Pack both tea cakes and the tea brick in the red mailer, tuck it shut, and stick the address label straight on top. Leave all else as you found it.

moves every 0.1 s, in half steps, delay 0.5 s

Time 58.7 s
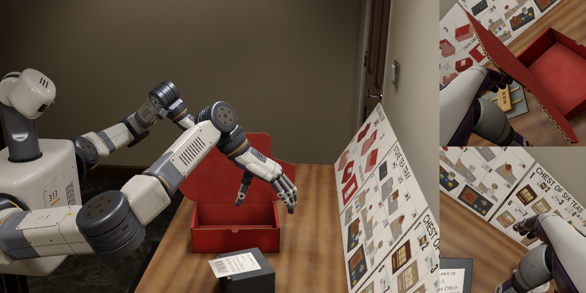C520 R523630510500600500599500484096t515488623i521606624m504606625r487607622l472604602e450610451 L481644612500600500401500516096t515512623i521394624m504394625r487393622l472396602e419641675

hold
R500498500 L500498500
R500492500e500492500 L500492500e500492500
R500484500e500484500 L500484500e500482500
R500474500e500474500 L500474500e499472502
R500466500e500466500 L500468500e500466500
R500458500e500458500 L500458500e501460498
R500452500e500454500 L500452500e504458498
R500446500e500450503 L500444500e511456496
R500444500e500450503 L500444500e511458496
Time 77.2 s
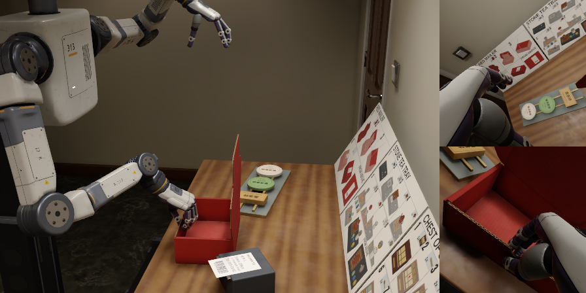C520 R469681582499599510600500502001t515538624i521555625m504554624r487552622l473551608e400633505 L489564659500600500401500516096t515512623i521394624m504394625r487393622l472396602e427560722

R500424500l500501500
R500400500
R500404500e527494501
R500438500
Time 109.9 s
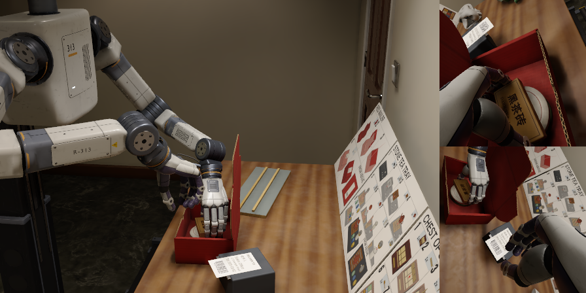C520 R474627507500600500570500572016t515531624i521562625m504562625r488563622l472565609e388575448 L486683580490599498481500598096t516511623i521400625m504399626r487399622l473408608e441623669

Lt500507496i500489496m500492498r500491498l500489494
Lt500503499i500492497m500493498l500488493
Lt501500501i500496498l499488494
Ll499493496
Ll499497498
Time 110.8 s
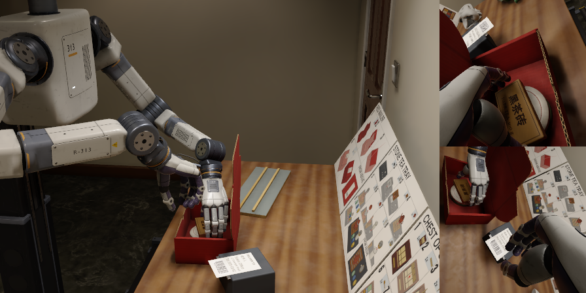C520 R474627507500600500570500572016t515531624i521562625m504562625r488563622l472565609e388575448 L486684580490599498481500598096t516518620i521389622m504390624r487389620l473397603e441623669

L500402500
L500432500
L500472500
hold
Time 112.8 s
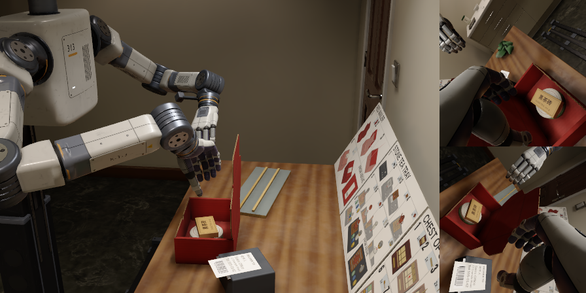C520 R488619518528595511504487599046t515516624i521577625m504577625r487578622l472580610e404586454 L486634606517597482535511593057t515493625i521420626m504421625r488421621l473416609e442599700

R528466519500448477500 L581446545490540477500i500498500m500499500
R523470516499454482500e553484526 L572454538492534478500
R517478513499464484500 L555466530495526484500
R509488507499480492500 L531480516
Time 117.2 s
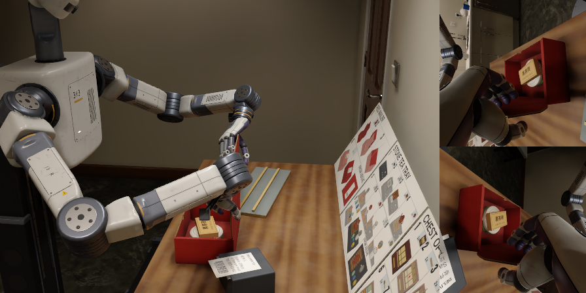C520 R503650538539582541428500569038t515521625i521574625m504574625r487574622l472576610e432623473 L511650618530583453585500553037t515479624i521427625m504427625r488426622l473424609e453626693

Rt500499500i500496500m500495500r500499499l501494500 Lt500496500i500504500m500505500r500505500l500505500
Ri500495500m500495500r500500499l501494500 Li500504500m500505500r500505500l500505500
Ri500495500m500495500 Lt500501500i500504500m500505500r500502500l500501500
Ri500495500m500495500l500500499 Li500504500m500505500r500499500l500499500
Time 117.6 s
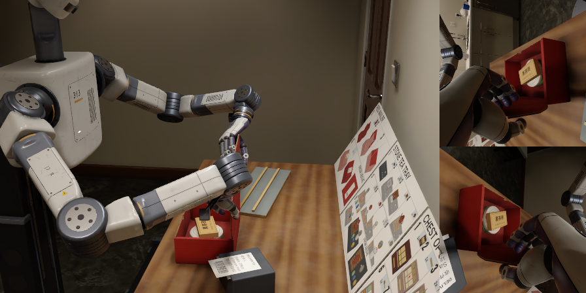C520 R503650537539582541428500569024t515528625i521568625m504567625r487566622l472570610e432623473 L511650618530583453585500553026t515474624i521432625m504434625r488433622l472431609e453626693

Ri500495500m500495500 Li500505500m500505500
Ri500495500m500495500 Li500505500m500505500
Ri500495500m500495500 Li500505500m500505500
Ri500495500m500499500 Li500505500m500500499
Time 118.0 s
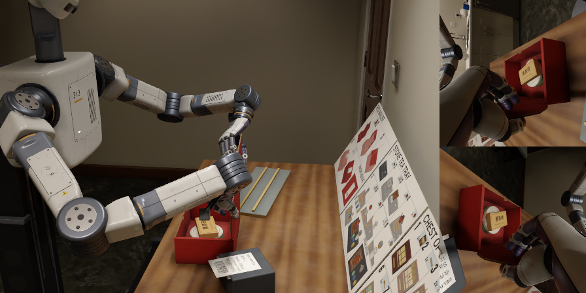C520 R503650537539582541428500569020t515527625i521563625m504561625r487563621l473564610e432623473 L511650618530583453585500553018t515472624i521437625m504439625r487437622l472435609e453626693

Ri500495500 Li500505500m500499499
Rt501515496i500495497m500496497r500499500 Lt500493499i500502499m500503499r500501499l500501500
Rt502527491i499490494m501492496r500497499 Lt502480495i499507496m500507498r500503499l500502500
Rt503534486i499487492m501488494r500496499l500499500 Lt503469489i499512494m500510496r500504499
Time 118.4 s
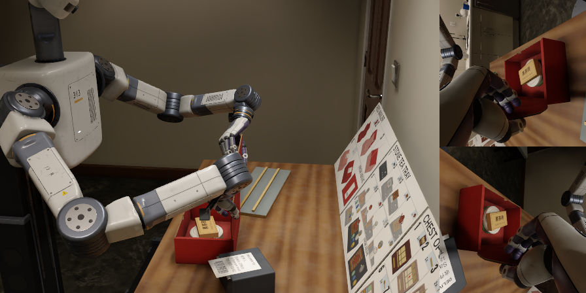C520 R503650537539582541428500569014t515527625i521557625m504555626r487564621l473564609e432623473 L511650618530583453585500553015t515473624i521442625m504445626r487437622l472434609e453626693

R500500500500504500500t503527488m501486493 L500500500500498500500t503470487i499513494m501512494l500503499
R496500502499514502500t503525489i500488494m500486493r501498500 L497500498502486501500t503474488i499511495m501516492r500503499
R492500504499528502500m501486493r501498500 L490500497502472501500t503475489i499512495m502517492
R483500509496542505500e460502469 L479500494505456504500i501512494r500502500
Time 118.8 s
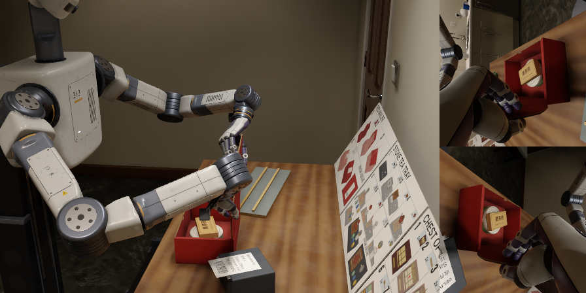C520 R503650537539582541427500569009t515528624i521551625m504555626r487564621l473564609e432623473 L511650618530583453585500553011t515473624i521448625m504445625r487437622l472435609e453626693

R473500515495554506500r500498500 L472500494506446505500
R470500520495560509500t504526489i500486494m498485493r500498499 L470502490507438508500
R472502524495562509500 L471500485505438509500m505517491r501502500
R475502526497562510500 L472500481505436509500
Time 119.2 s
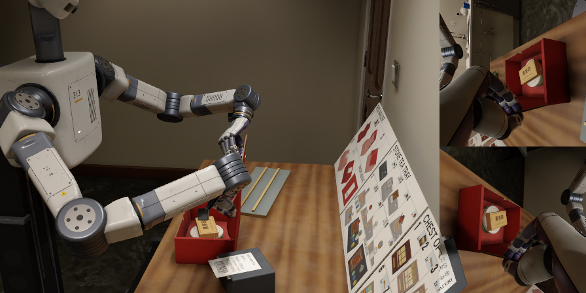C520 R503650538541583538431500573000t514536623i519548622m502555626r488560621l473563609e429624472 L511650618532583455582500558000t514464623i518452623m501446626r487441620l472438609e451626695

R480502530499562512500 L474502478505436509500
R482502534499562512500t506528487i500489494 L478502473504436511500
R487502536499562512500 L482500471501438511500t508474488i502510495m503517490r500503499
R492502537501562511500 L487500467501438511500
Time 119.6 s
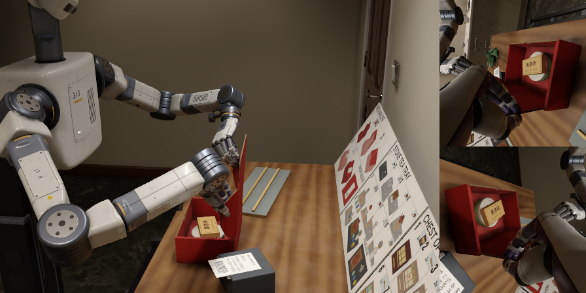C520 R499650540547585523456500590000t514536623i520548623m509552625r488559621l473563609e423624467 L506650617541585468561500579000t512465623i518454622m500445627r487442621l472438608e445626700

R498500539503562512500 L491500465500438513500
R503500538504562511500i497491496 L497500465499436512500
R506500538504562511500 L501500466497438510500
R508500532504552508500 L502500471498446509500
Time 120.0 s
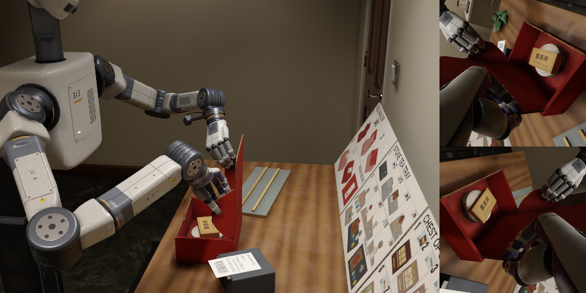C520 R494650545545589500501500600000t514535623i521546623m509551625r488559620l473563609e420626466 L501650612544589492519500598000t512465623i518454622m503447626r488442621l472438608e441626702

R509502525502540507500t506528488i496491495m497487493 L504500478498458506500
R505502514502522504500 L503500487499476504500
Rt507528488i496490494m498488494 L501500496
R501500498t510528487m502491495
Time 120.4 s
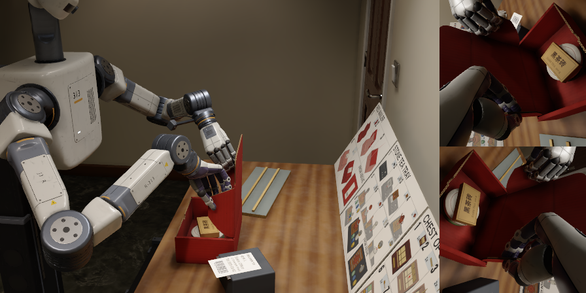C520 R494650552535592485541499591000t515535623i523546623m509551625r488558620l473563609e426631474 L499650605537592508478500598000t513465623i518454622m503448625r488443620l472438608e446634693

hold
hold
hold
Rt510527489 L499502502500502500500t508476490i502511494m502513492r500501500
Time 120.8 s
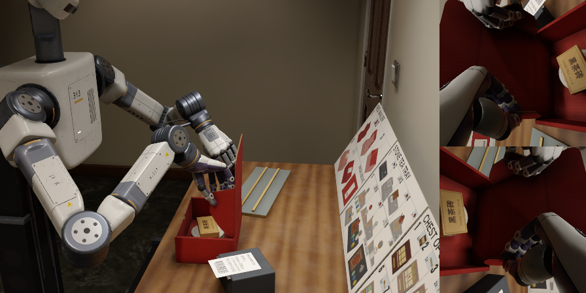C520 R494650556528594480560499580000t513535623i522545623m502551625r488557620l473563609e429634480 L499650602532594515456500590000t513465623i518453622m503448625r488443620l472438608e448638687

R499502492498488499500t505513496i497495497m501495498 L498502509500512497500t504488496i502505497m501507496
R495502484498474496500t500499500i500501500m500501500 L497502518501526496500t500501500i499500500m499499500r500499500
R492502471496456492500t500498500i501502500m500503500r500503500l500503500 L498502529502544494500t500502500i498498500m497497501r500498500l500497500
R493502464495444491500t500496500i502504500m499505500r500505500l500505500 L500502536502556491500t500504500i498496501m499495501r500496500l500495500
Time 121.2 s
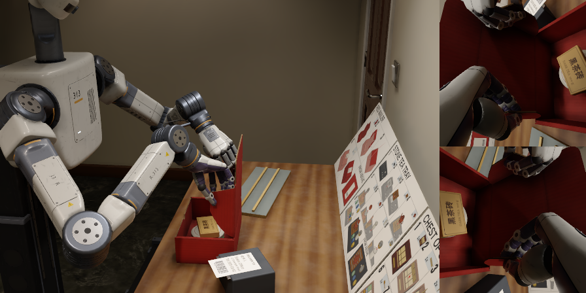C520 R494650556528594480561499579000t513535623i524545623m503552625r488557620l473563609e429634480 L499650602531594516456500590000t513465623i518453622m503448625r488443620l472438608e449638686

R496502459496436489500t501490500i503517502m499515500r500508500l500511500 L505500539500562490500t502510500i499483501m499485500r500491500l500489501
R501498460497436490500t502476500i502523503m499526500r500521502l499521501 L507496540500562490500t502525500i500472502m500475499r500477501l498479501
R495480461500444490500t503463499i501534503m500528500r500528502l499525499 L504480541500556490500t504536499i501466502m500466499r500471501l500471497
R486456459501452493500t502474500i496527502m500524500r500521502l500518497 L494458544499548492500t502526500i503472501m501475500r500479501l500480497
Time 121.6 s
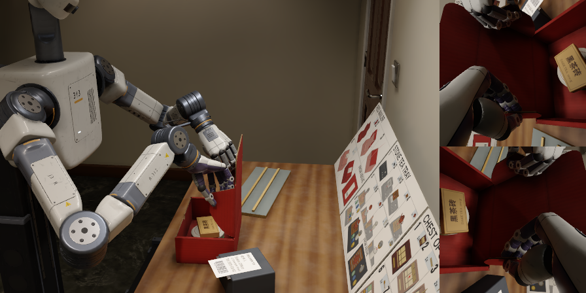C520 R494650554531593482551499586001t513533624i523546623m503552625r488558620l473563609e426632475 L499650604535593512467500594001t512467623i518453623m503448625r487442621l472438608e446634693

R471422462502468497500t500491500i496521500m501514500l501506498 L481430548499532494500t500509500i503483500m501486500r500487500l501492498
R463394469507486501500i496510499m502507500r500506499l501501499 L474414556498514499500t499497501i503493500
R472374481519500507500 L490434568499492507500
R491366493532508514500t500502500 L515464572498476516500i501499500
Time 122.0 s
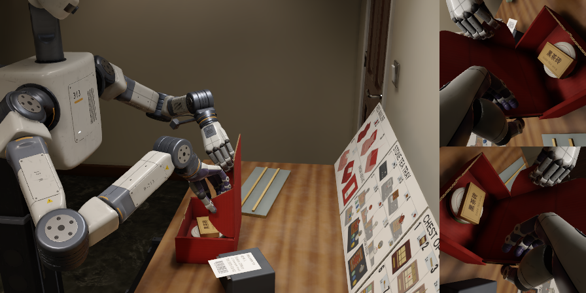C520 R493650548542590493517500599027t514522624i526561625m502568626r488568621l472576610e421626467 L500650610542591499503500600028t514478623i517437624m503433625r487432621l472425610e442626702

R518374519540510521500i499501500 L537486544496460528500
R539394545544510521500 L546488505496450532500
R558430575543510520500 L550486478496446535500l500499500
R569462597537510518500 L549482472494444534500
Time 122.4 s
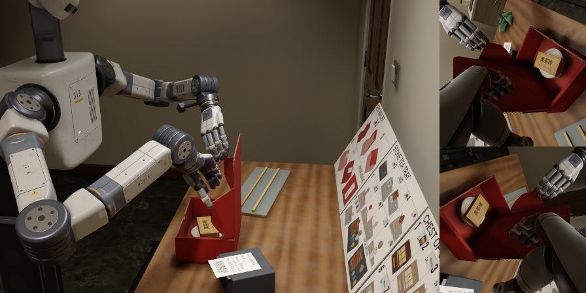C520 R489636541546589505494497600076t515499624i523591626m503591626r488590622l473590609e417617460 L497638619545589488526500597077t515501624i520409625m504408625r487408622l472406607e438615711

R576482611533510516500 L548482474494444534500l501500500
R573490612532508514500 L544484479496446532500l500501500
R562494596527508511500 L537486481496454528500
R548496572519506507500 L528490484497466520500
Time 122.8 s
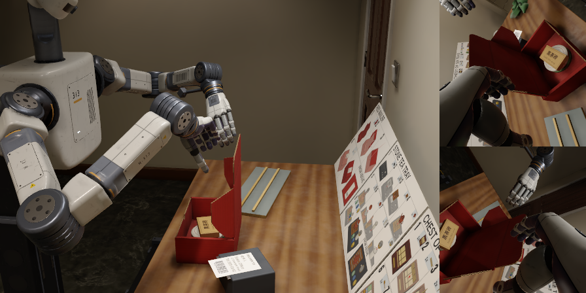C520 R490612545537590525500473596076t515501624i521593626m504592626r488593621l474590609e423613461 L501633628533594495502505600076t515499624i521408625m504408625r487407622l472406607e438610713

R527498541510504503500 L515494491499480512500
L505496496499492504500
R500500503501502498500
hold
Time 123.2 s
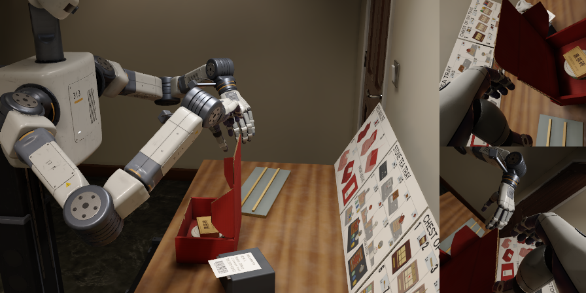C520 R504606565528585544511451587076t515501624i521593626m504592626r488593621l474590609e438617475 L510630623511599500464504593076t515499624i521408625m504408625r487407622l473406607e450614704

R500502500
Rt513489499i500503500m500514499r500508500l500507497
Rt513483498i501514497r499514498l499505498
Rt513481495i502514496m500514498r498514497l498505498
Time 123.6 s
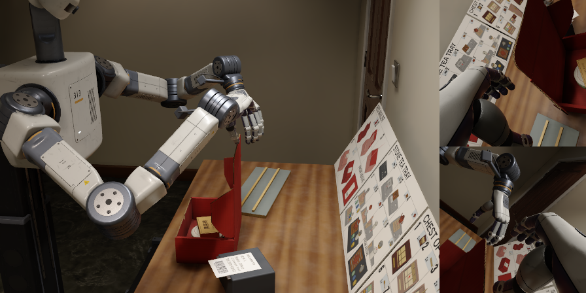C520 R510605575526582551515444582076t515501624i521593626m504592626r488593621l474590609e444619483 L514628621500600499449501586076t515499624i521408625m504408625r487407622l472406607e455614700

Rt512481492i502514496m500514497r498514496l496504499
Rt511482490i502514495m500514496r498514495
Rt508487491i502513494m500514495r498513494l498504498
Rt512491491i501512493m500514494r498513493l499505498
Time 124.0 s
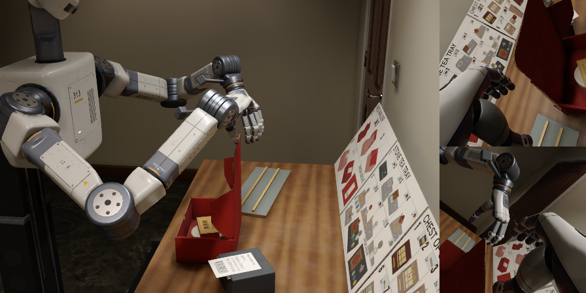C520 R510605575527582551515444581080t517499624i521593626m504595626r488595621l474591608e444620483 L514628621501600499449501586076t515499624i521408625m504408625r487407622l472406607e455614700

Rt511494494i501511494m500514494r499513493
Rt506498498i501512492m500511495r499511494
Rt506498497i501509493m500508496r499508495l499504498
Rt511495492m500507497r499507495l499504498
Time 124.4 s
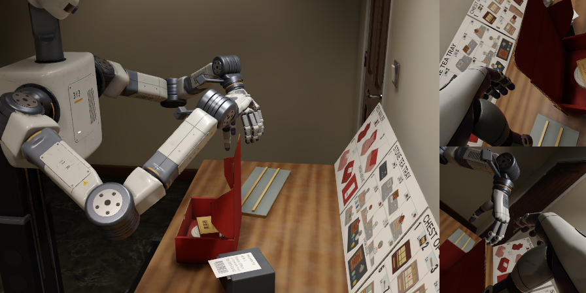C520 R510605575527582551515444581096t536477618i523612621m504616622r486614617l471595607e444620483 L514628621501600499449501586076t515499624i521408625m504408625r487407622l472406607e455614700

Rt513496492i501505496m500505497r500506496l499504498
Rt512499494i501505496m500505498r500505497l498504497
R500504500t511501495i500505496m500505498r500504497l498504497
R502526501t513500492i500505495m500504498r500503497l499504497e492508497
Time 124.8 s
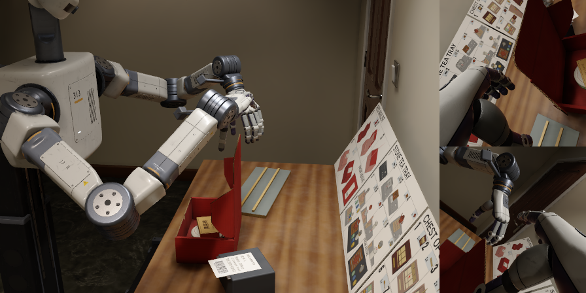C520 R510605575527582551515444581096t549473613i525629612m504633615r484631608l470599605e444620483 L514628621501600499449501586076t515499624i521408625m504408625r487407622l472406607e455614700

R504556505t514500490i500505495m500505496
R505590509t513501490m500505496l499504497
R506612512500500503500t512502490i501505495
R504610511t510502492i501504495m500503498l498504497
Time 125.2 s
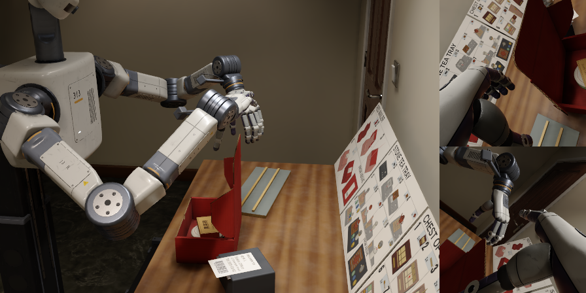C520 R510605575527582551515444581096t562470606i526633608m504640611r483640603l469603603e444620483 L514628621501600499449501586076t515499624i521408625m504408625r487407622l472406607e455614700

R504596508500502500500i501504495m500502498
R495568506500502497500t507502494i500504495l499504497
R486546502499500494500t509503491l499504497
R473528502499500489500t510504490
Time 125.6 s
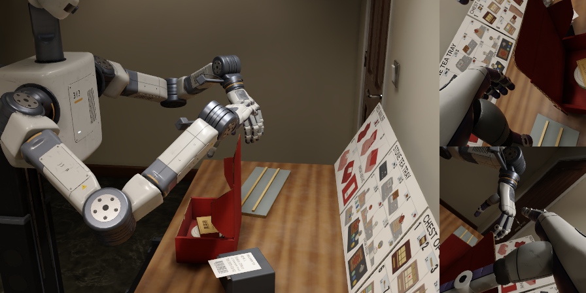C520 R511618577527582551515444581096t581472594i526638604m504648607r483642600l469604603e440627484 L514628621501600499449501586076t515499624i521408625m504408625r487407622l472406607e455614700

R465528503498500486500t508504491i501504495l499504497
R461528508499500484500t508504491i501504495
R461536508499498482500t507503492l499504497e457524484
R458548508501498476500t506503493e445532486
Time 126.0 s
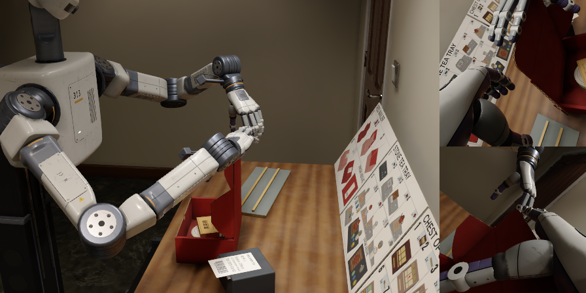C520 R511635578527581551516444581096t591475586i526640601m504650605r483642600l468605602e435634486 L514628621501600499449501586076t515499624i521408625m504408625r487407622l472406607e455614700

R457558510503498467500t507503488e433540489
R461574511503498460500t507501485l499504497
R474578510503498454500t506501486i500502498
R491576505501498456500t506503485
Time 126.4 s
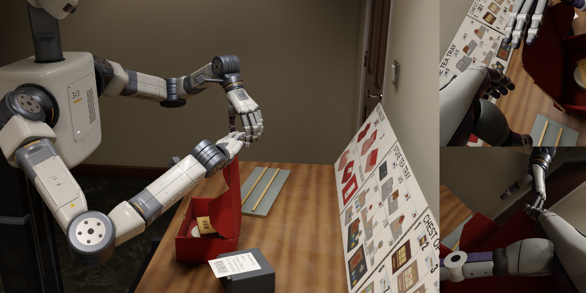C520 R505637578535580549511445583096t602480575i526642599m504651604r483642600l468606601e431636483 L513628621501600499449501586076t515499624i521408625m504408625r487407622l472406607e455614700

R503566502501498463500t505503484i500501499l498504497
R506538502502500478500t504503485i500499501l498504497
R500500497t503503486l498504497
R487450487502500504500t503504489l499504497
